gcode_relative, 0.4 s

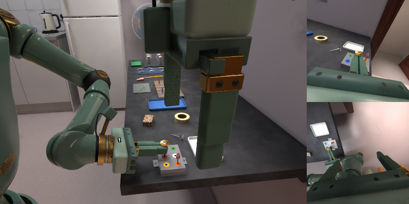R 522 -229 245, 0 0 -100, 0 -100 0, 110. L 534 -42 50, 97 8 -21, 8 -100 0, 2. Camera 457 -404 355, 14 89 -43, 99 -17 -2

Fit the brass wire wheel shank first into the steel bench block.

T2 G91 G1 X-0.9 Y0.2 Z-4.7 A0.0 B0.0 C0.0 S0.0
